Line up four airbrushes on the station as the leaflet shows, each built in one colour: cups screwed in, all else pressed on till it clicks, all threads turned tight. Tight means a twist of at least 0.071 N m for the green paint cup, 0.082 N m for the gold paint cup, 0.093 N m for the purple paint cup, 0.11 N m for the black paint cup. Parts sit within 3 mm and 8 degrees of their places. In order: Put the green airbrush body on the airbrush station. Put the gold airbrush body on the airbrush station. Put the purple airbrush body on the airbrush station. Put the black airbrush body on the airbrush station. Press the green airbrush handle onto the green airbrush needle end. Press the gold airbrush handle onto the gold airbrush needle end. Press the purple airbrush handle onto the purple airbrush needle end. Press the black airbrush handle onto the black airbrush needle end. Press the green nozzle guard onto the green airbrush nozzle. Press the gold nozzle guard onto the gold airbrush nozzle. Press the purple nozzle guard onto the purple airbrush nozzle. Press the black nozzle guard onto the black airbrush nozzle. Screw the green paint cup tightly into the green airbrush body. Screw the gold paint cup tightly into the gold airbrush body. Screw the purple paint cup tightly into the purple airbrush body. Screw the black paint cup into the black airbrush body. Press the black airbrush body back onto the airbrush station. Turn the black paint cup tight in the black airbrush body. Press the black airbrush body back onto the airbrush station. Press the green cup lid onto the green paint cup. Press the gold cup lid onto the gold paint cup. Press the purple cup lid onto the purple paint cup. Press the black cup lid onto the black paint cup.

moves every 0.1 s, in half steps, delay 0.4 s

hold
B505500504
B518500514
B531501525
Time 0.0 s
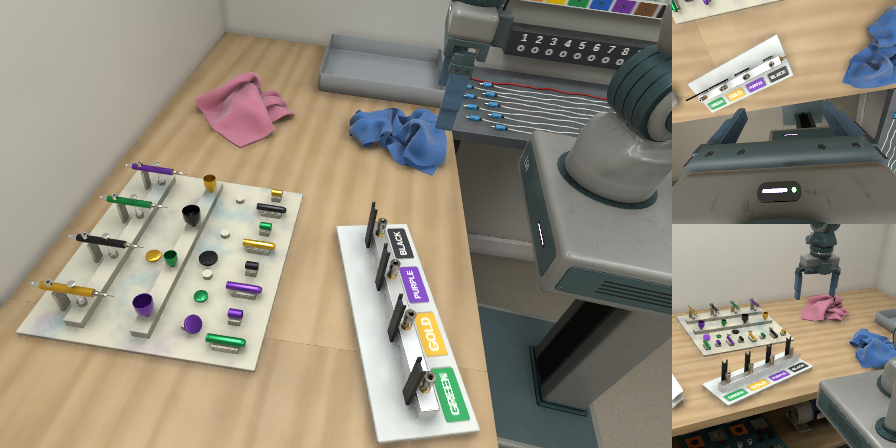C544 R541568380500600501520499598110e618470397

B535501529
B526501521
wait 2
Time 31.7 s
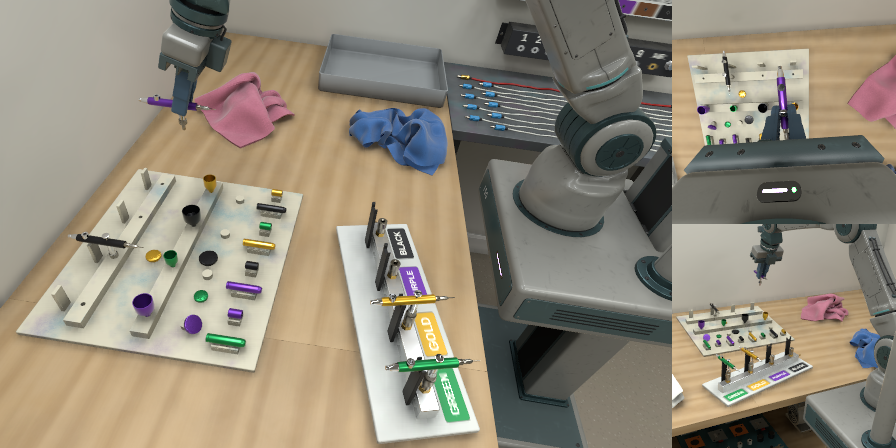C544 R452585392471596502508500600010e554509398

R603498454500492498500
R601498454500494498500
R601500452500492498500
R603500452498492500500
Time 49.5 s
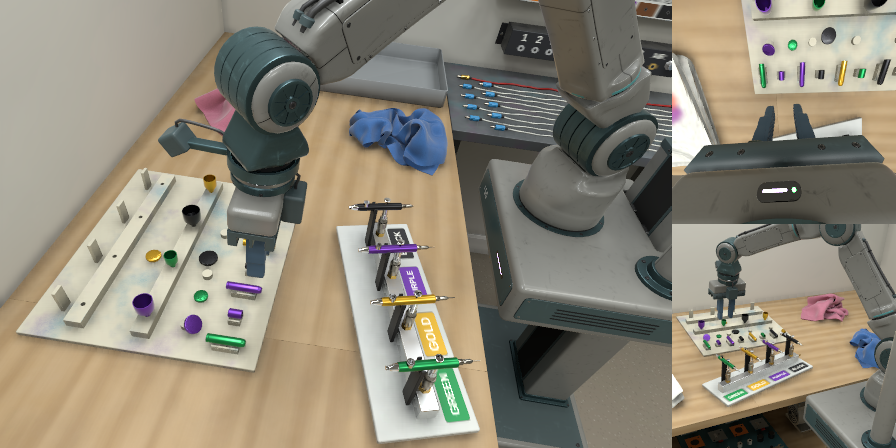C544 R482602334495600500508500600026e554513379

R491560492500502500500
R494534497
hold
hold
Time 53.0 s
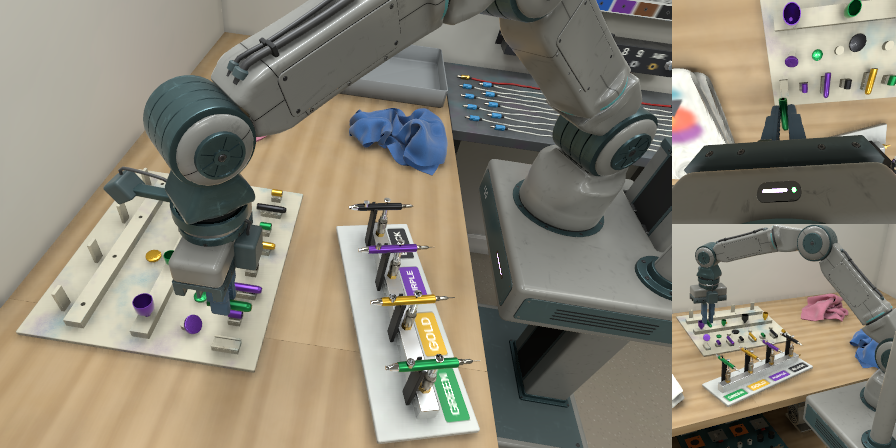C544 R476605324500600500512500599011e546523372

R608498485500490498500
R608498485500490498500
R608500485500490500500
R607500487500490500500
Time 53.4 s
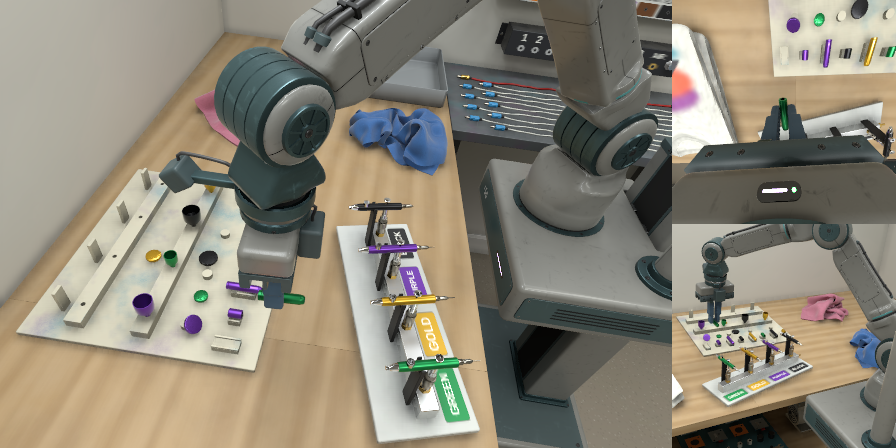C544 R493600321500600500506500600011e557511375

R608500485500492500500
R608500485500492498500
R608500485502490498500
R604502487502490498500
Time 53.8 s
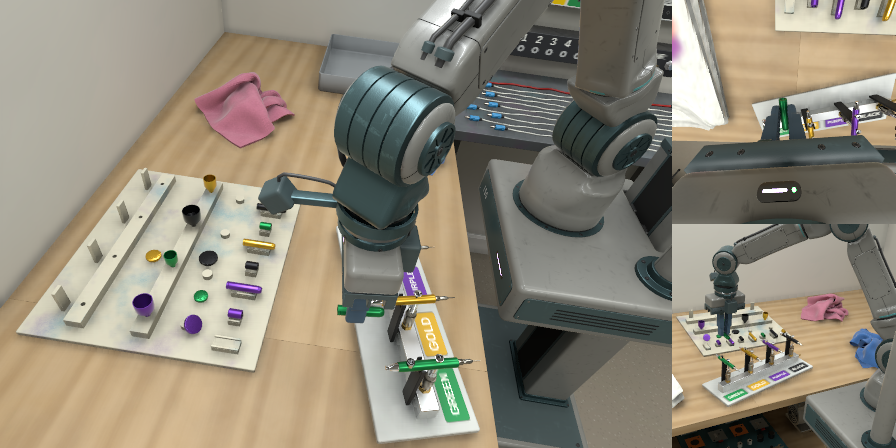C544 R516600318500600500499500600011e569503376

R597510488500492500500
R581528491500494500500
R564544492500494498500
R539550494500496498500
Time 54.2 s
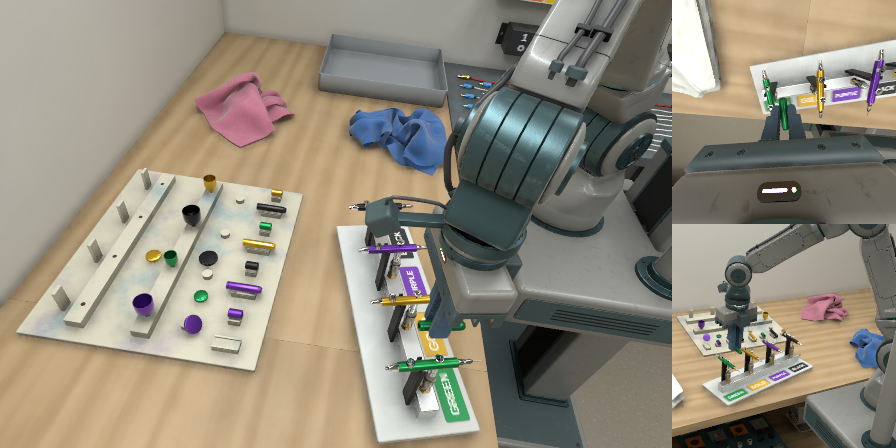C544 R538600315500600500493500600011e581497377

R521542497
R508524499
R502508500
hold
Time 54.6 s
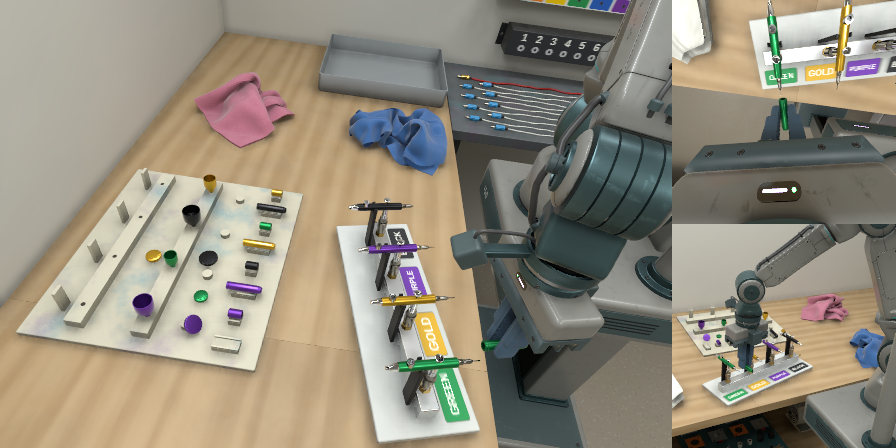C544 R555605312500600501488499599011e586496376

hold
R496498501
R493496503500498500500
R488498502
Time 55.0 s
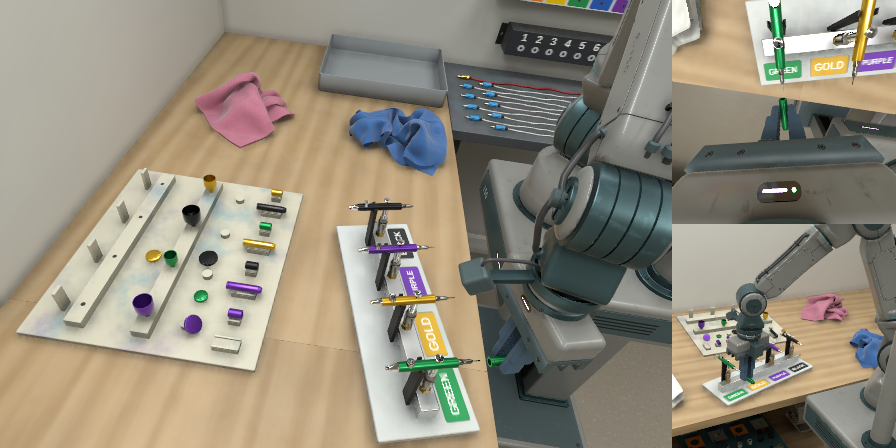C544 R558611312500600501487499599011e585497374

R484498499
R478500496
R476500496
R476500496
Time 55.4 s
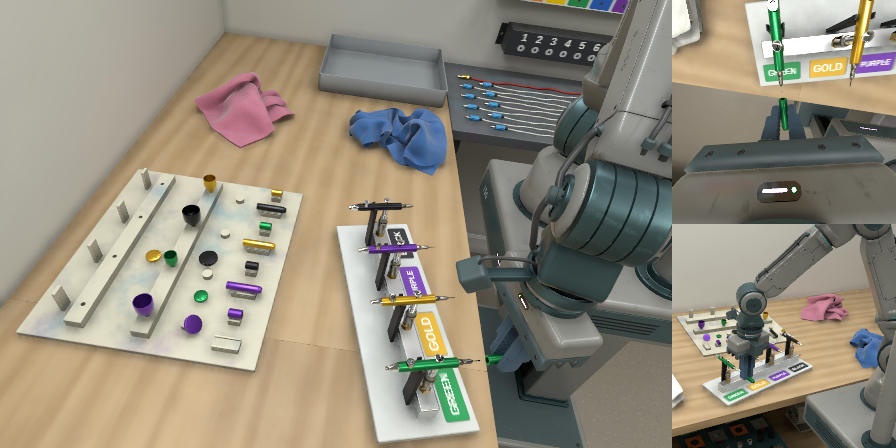C544 R557610312500600501486499599011e585497374

R476500496
R480500497
R484500499
R484500499
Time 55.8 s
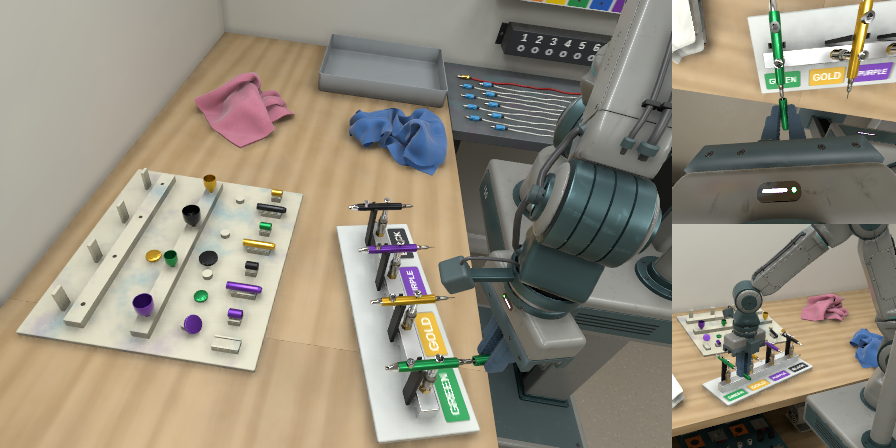C544 R553610312500600501486499599011e583498374

R484500499
R492500499
hold
R502500500
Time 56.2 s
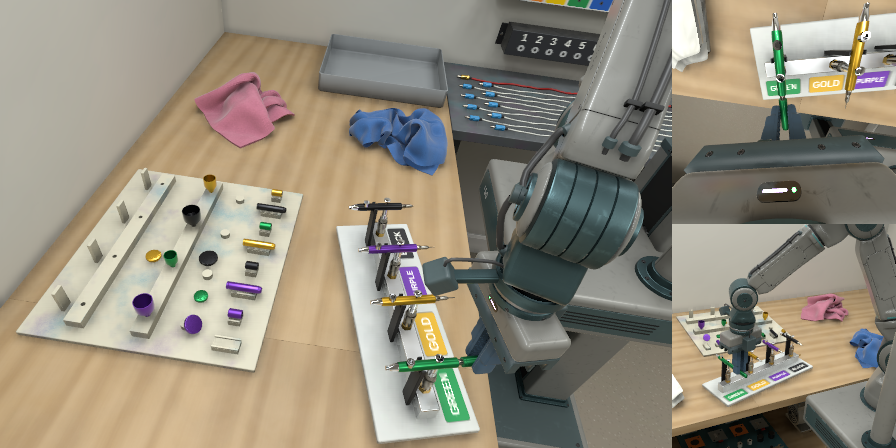C544 R549610311500600501486499599011e580499373

R504500501
R506500501
hold
hold
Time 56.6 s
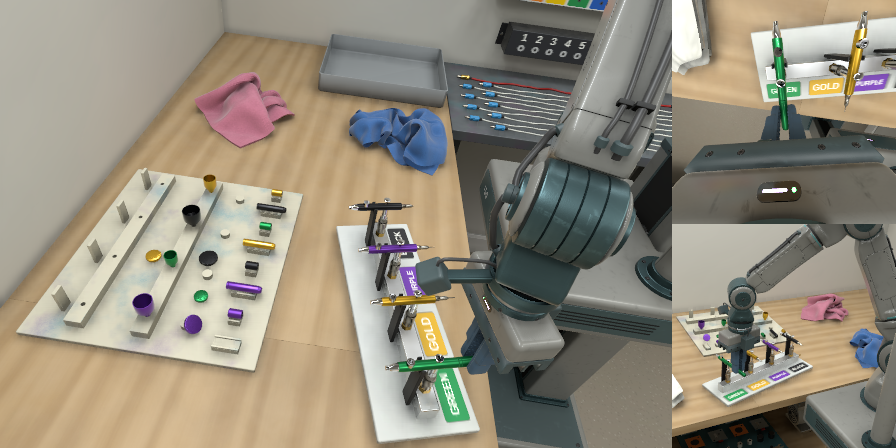C544 R548610311501600501486499599011e580499373

R500500500
hold
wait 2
R502500500500500500513
hold
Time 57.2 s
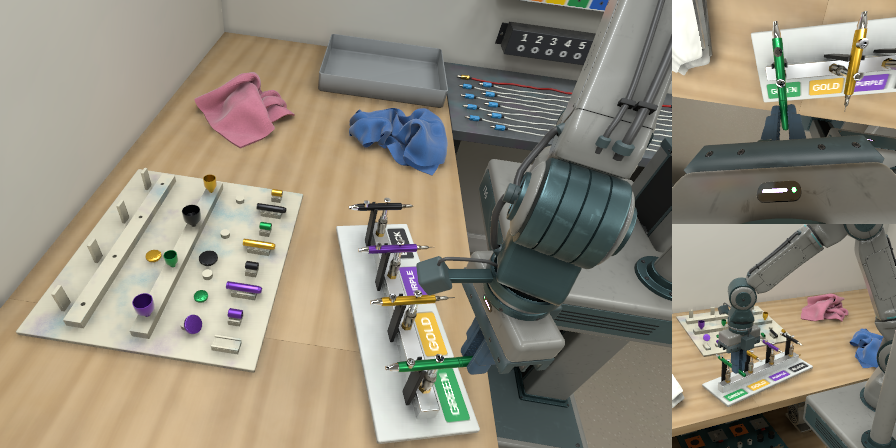C544 R548610311500600501486499599011e580499373

hold
hold
R500496502
R499488504
R494480509
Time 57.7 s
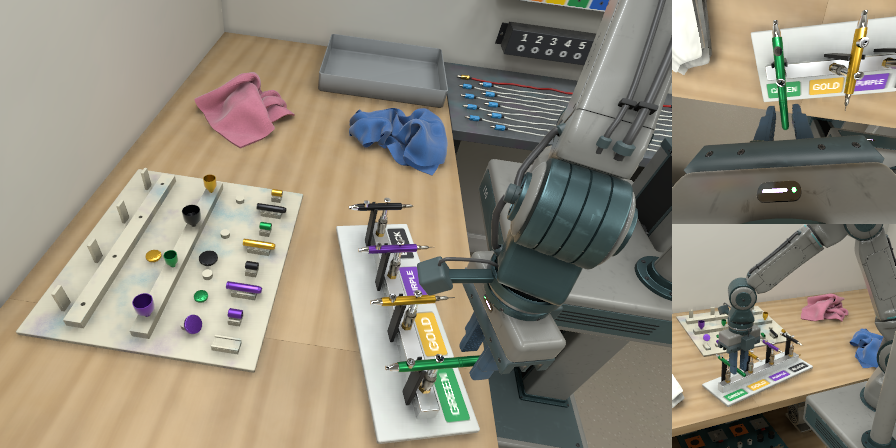C544 R548610311500600501486499599024e580499373

R479474519500502500503
R458472534500504500500
R437476548498508500500
R423482558498508500500
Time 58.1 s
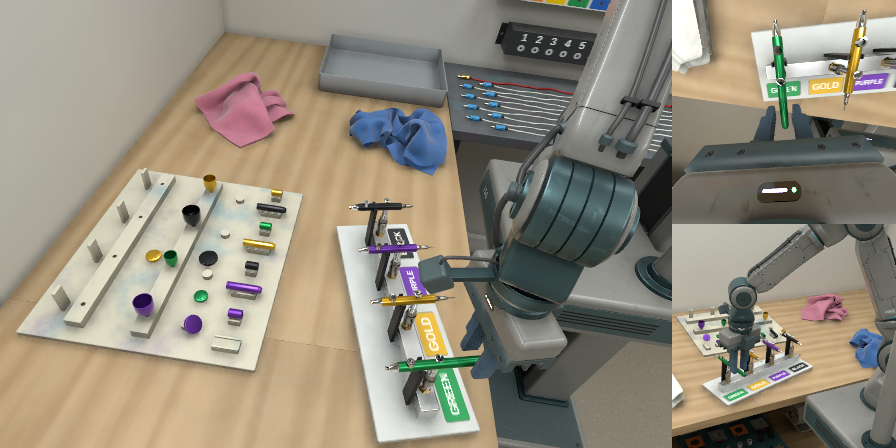C544 R548610311500600501486499599024e581498373

R417486563500508500500
R416490565500508500500
R416494567500510502500
R416496565502508502500
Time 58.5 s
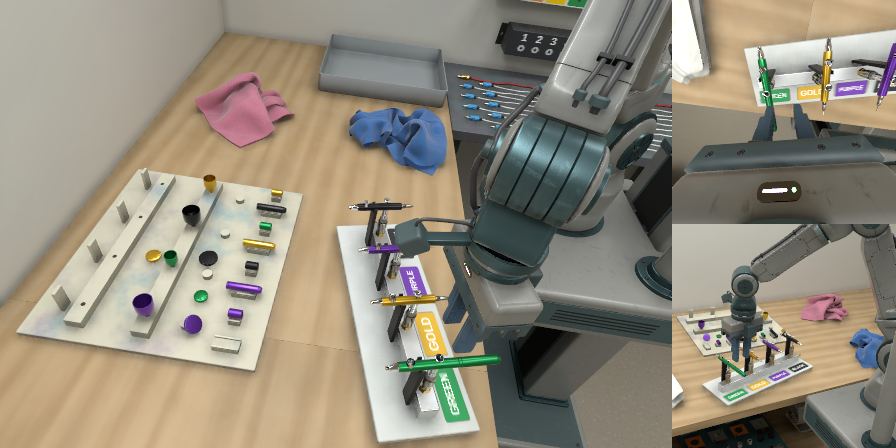C544 R541604318500600500489500599027e581497378

R416498565502508500500
R414500565500508500500
R414504567500510500500
R419510564500508500500
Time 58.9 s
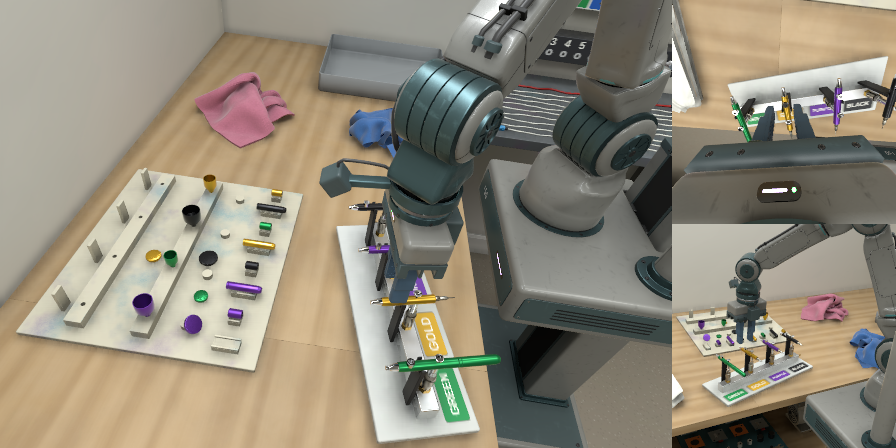C544 R524602331500600499495501600027e578497383

R421524560500508502500
R425536559500508502500
R428548557500508500500
R430556555500508500500
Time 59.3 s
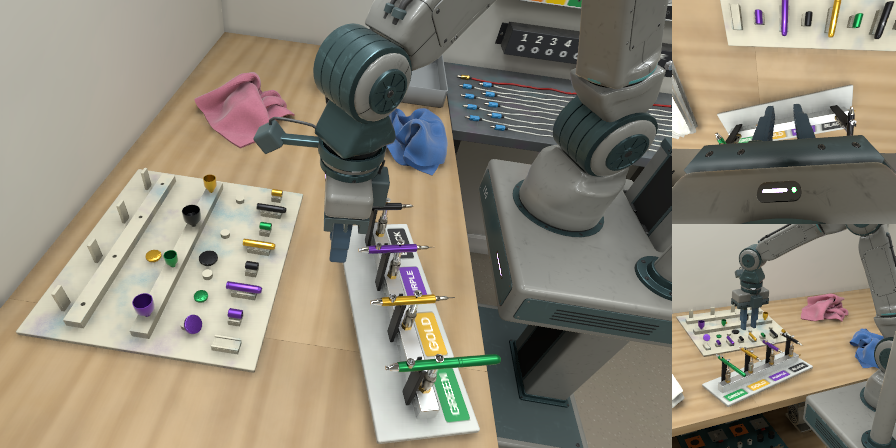C544 R508602343500600500501500600027e570500387

R435558552500506502500
R442550545502506502500
R456538533
R472526522500502500500
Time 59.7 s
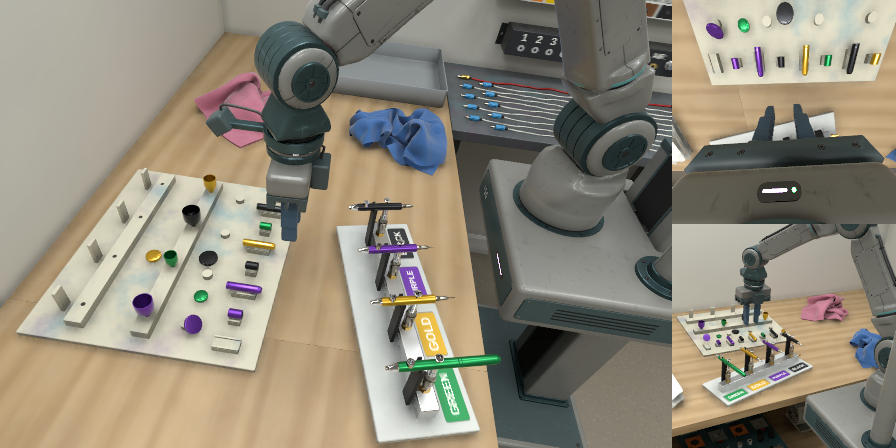C544 R491609358500600500507500600027e560506390

hold
R495500503
hold
R500500500
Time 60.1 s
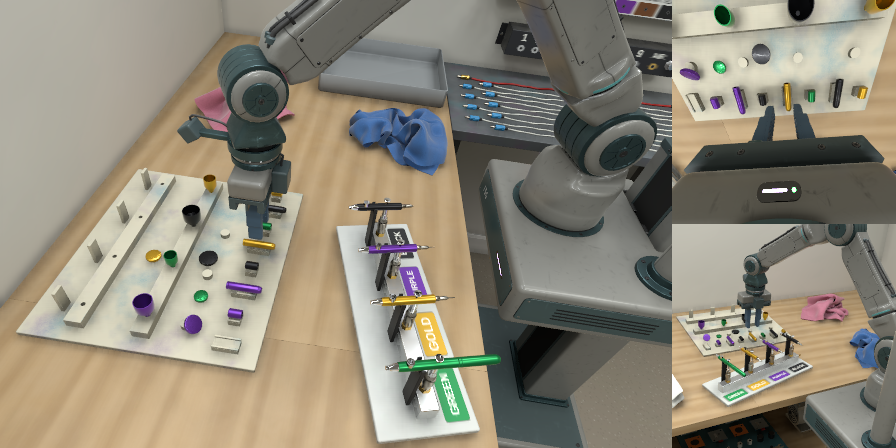C544 R480618366500600500511500599027e549514392

R502504500
R502510500
R500518500
R498528500
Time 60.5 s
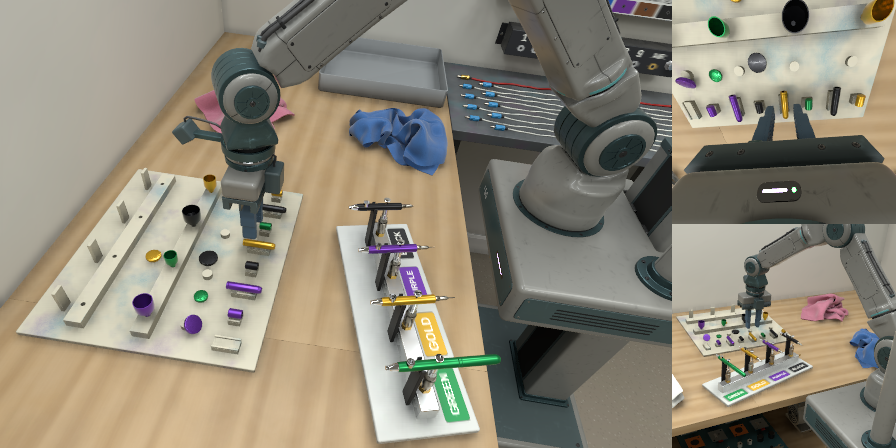C544 R477620368500600500512500599027e548515392

R498532500
R500530500
R500522500
R500514500
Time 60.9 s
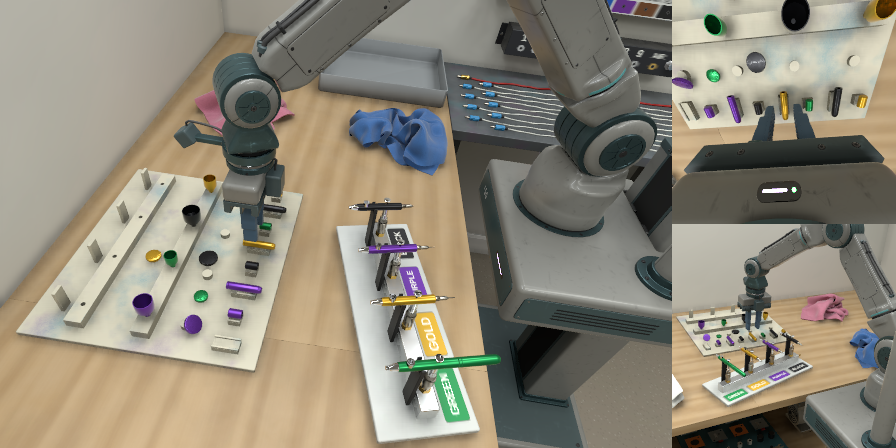C544 R478622368500600500512500599027e547516392

R500508500
hold
hold
R500500500500500500473
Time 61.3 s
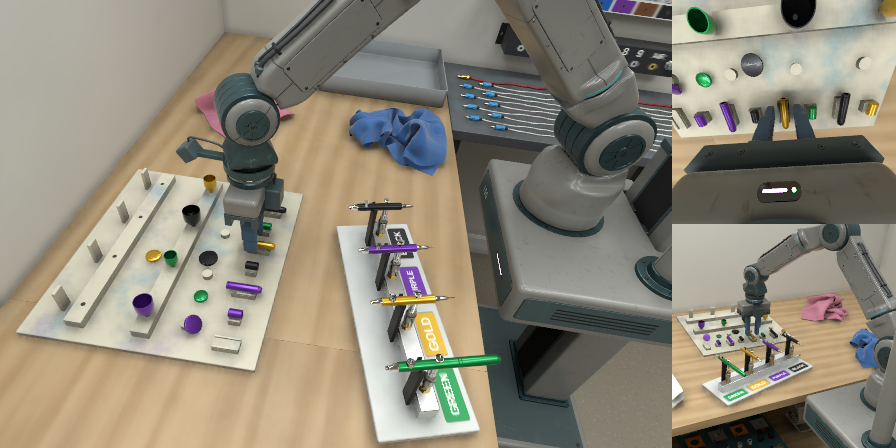C544 R477628368500600500512500599027e545519392

hold
hold
hold
hold
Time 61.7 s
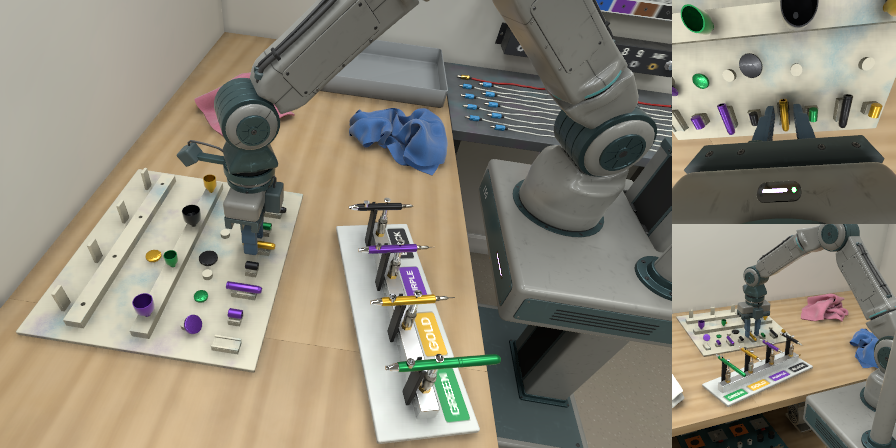C544 R477630368500600500512500599027e544519392

hold
R500492500
R500482500
R502464500
R504446499
R507422497
R511404496500498500500
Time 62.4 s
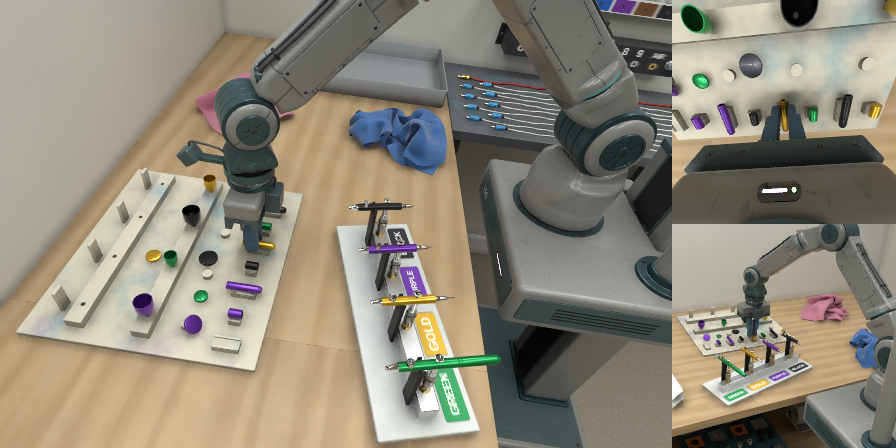C544 R477629368500600500512500599011e544519392

R522402491
R537412486500496500500
R559438475500494500500
R581464467500492500500
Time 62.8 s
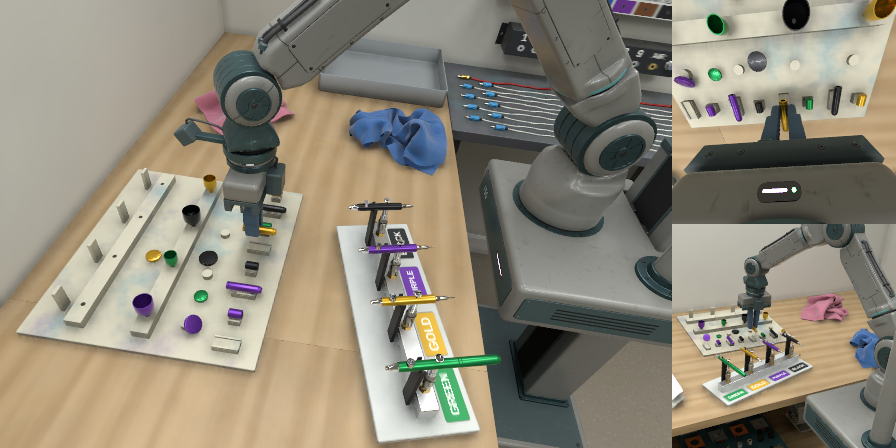C544 R478618368500600500512500599011e549514392

R596484459500492498500
R604494456500492498500
R607500453500490498500
R609500453500490500500
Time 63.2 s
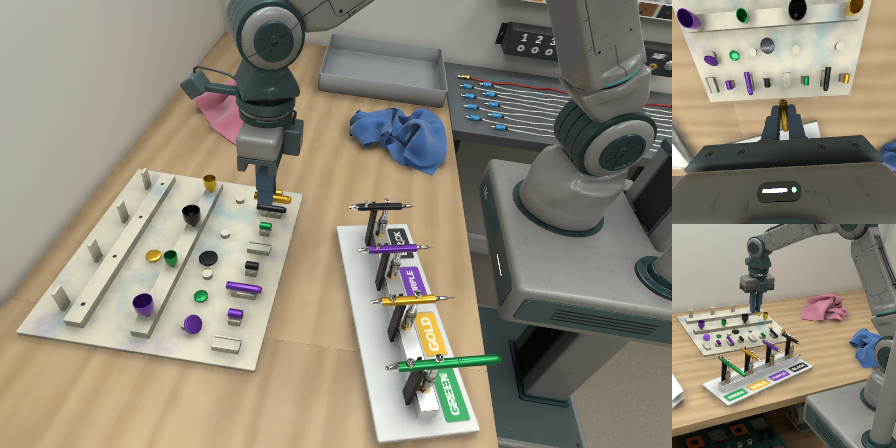C544 R485601365499600500509500600011e560505392

R609500455500490500500
R609498455500490498500
R607500455500490498500
R607500455500490498500
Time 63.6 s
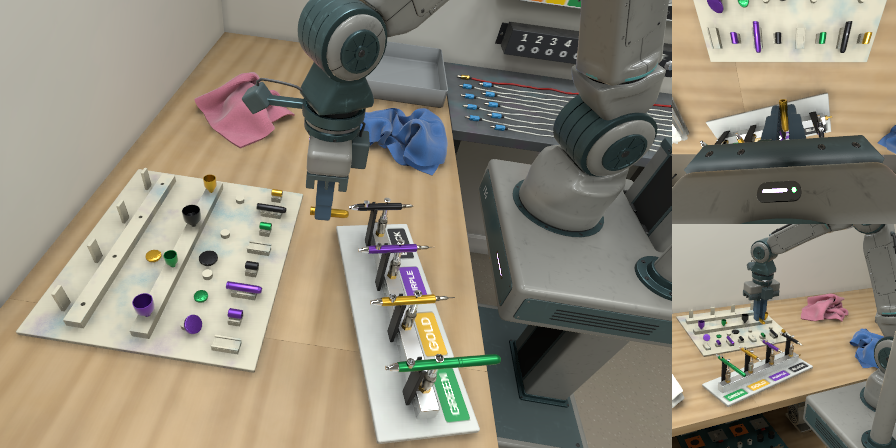C544 R503599357500600500503500600011e574497391

R606504457500490498500
R600510458500490500500
R585528463498492500500
R565544472498494498500
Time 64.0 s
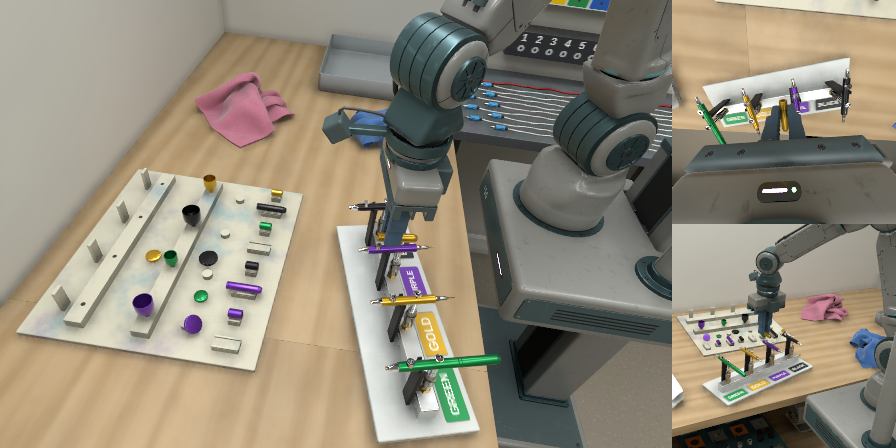C544 R528599346500600500495500600011e588493389

R541548483500496498500
R522542489
R511526496
hold
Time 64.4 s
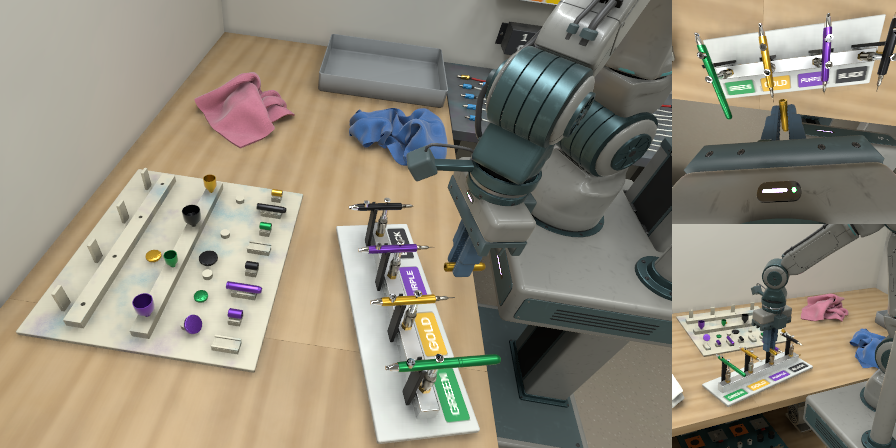C544 R549602337499600500488500599011e597491389

hold
hold
hold
R492500499
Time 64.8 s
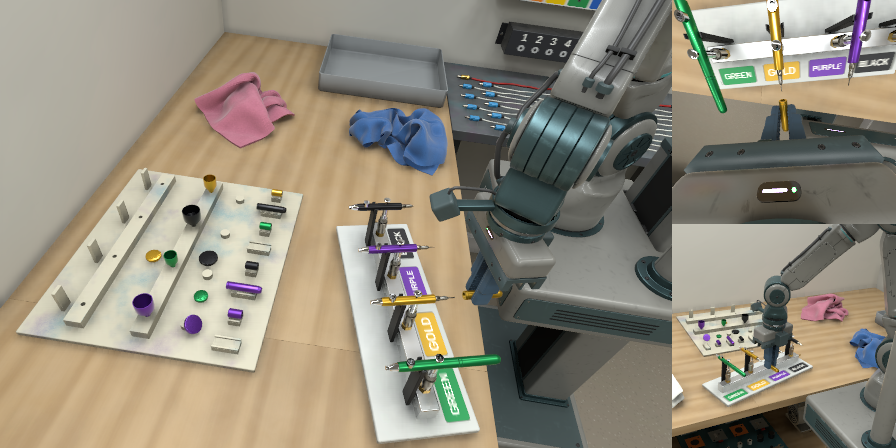C544 R554610334500600501487499599011e593492386

R484500497
R478500498
R474500498
R474500496
R474500496
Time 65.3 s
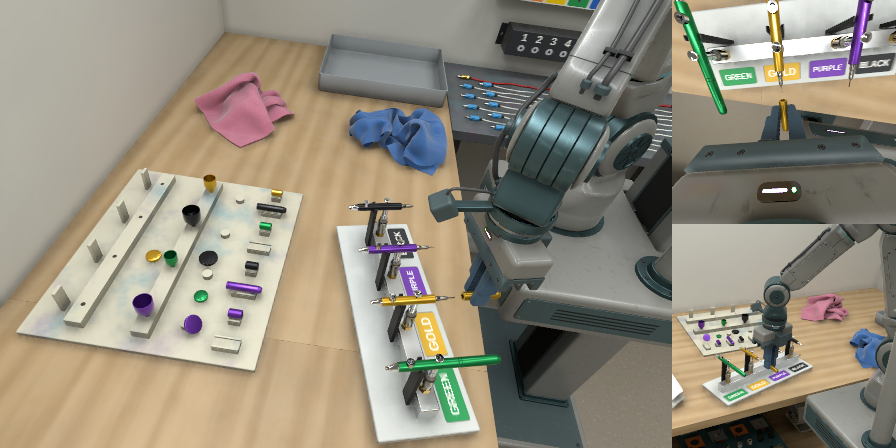C544 R554610334500600501487499599011e593492386

R478500496
R482500497
R484500497
R486498498
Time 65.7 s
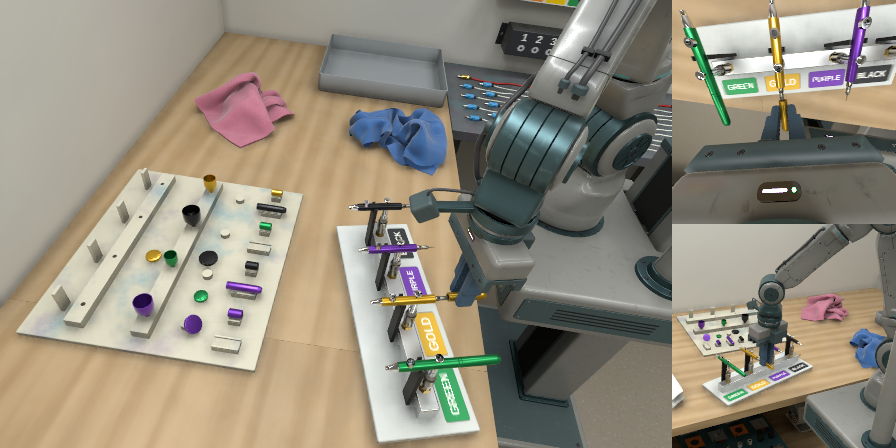C544 R549610333500600501487499599011e589493385

hold
hold
R502498502
R506498503
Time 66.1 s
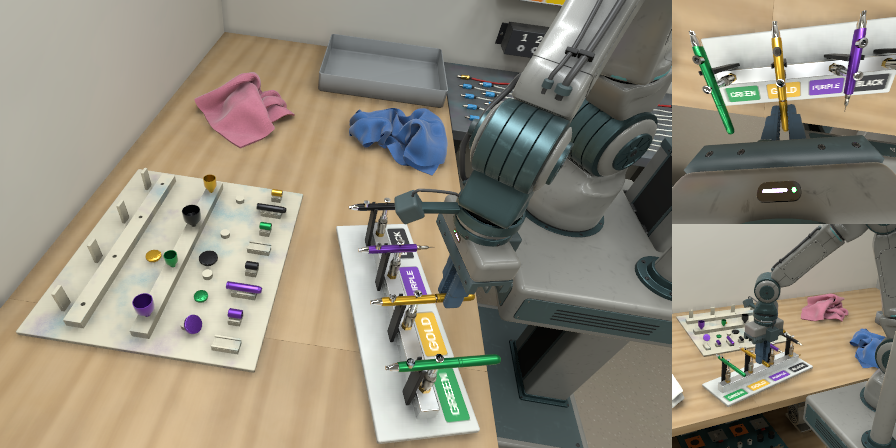C544 R545610333500600501487500599011e587494384

hold
R508498503
R506498503500500500500
hold
hold
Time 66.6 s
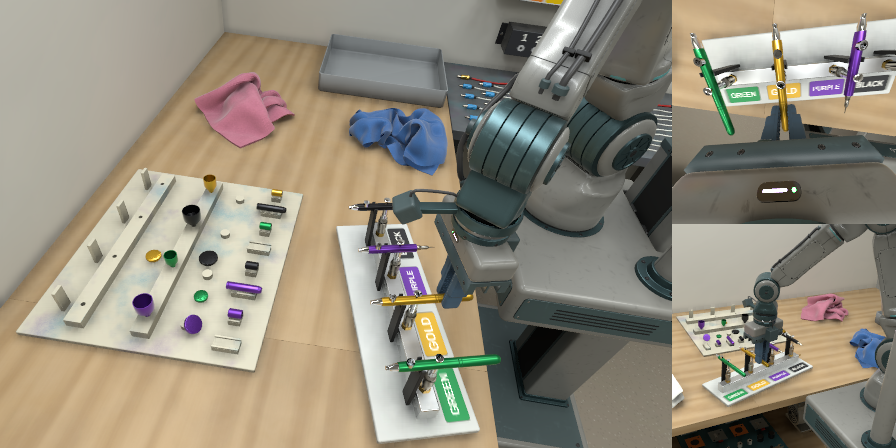C544 R545610333500600500487500599011e587494384

R502500500500500500500
hold
hold
hold
R500500500
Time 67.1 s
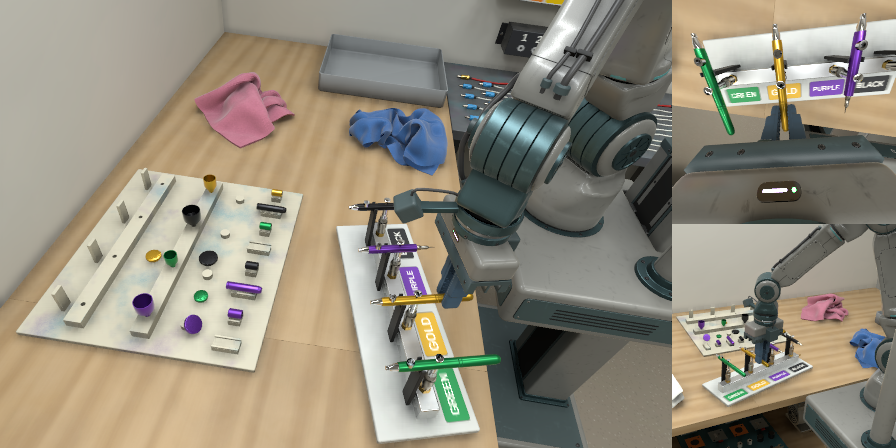C544 R545610333499600500487500599011e587494384

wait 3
R500500500500500500513
hold
hold
R502494502
R502484502
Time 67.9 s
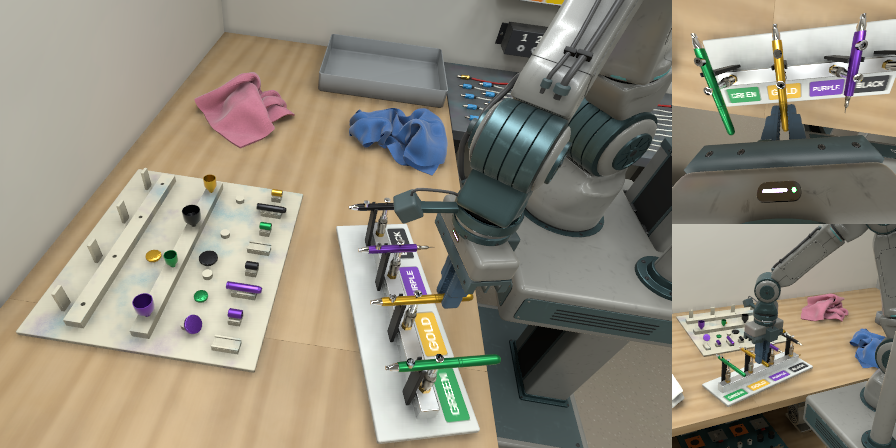C544 R545610333499600500487500599011e587494384

R487474506
R462468508500504500500
R433470513500508500503
R412476516500510500500
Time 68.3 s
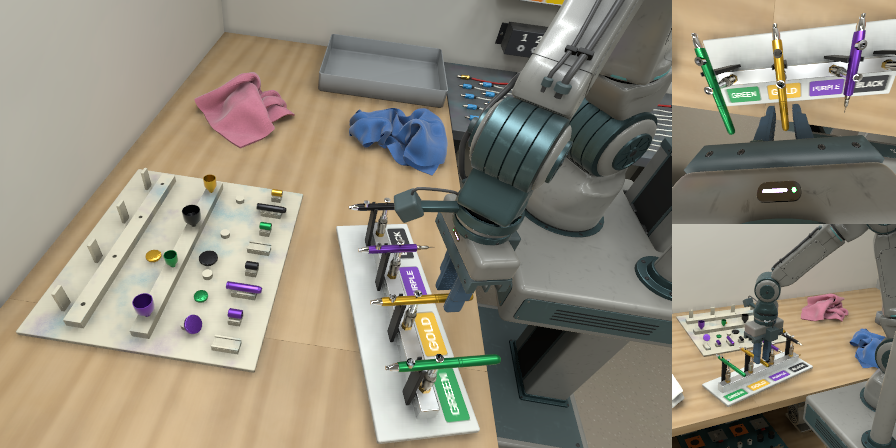C544 R545610333500600500487500599024e587494384

R397484520500510500500
R392490519500510500500
R389494520500512500500
R389498520500512500500
